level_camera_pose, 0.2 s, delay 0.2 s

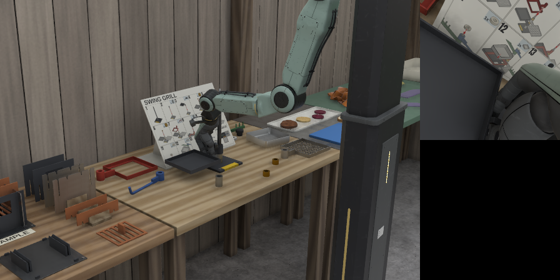R 3 841 2188, 31 94 -16, -45 30 84, 0, tips 14 51 145, 24 63 148, 8 54 76, -12 36 97. Base. Camera 887, 0 33 94, 100 0 0
R501710797531594484455530584000t500500500i500500500m500500500r500500500 B500500500

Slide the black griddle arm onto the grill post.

R502709798530594483455530584000t502493501i498507501m500499503r500503495
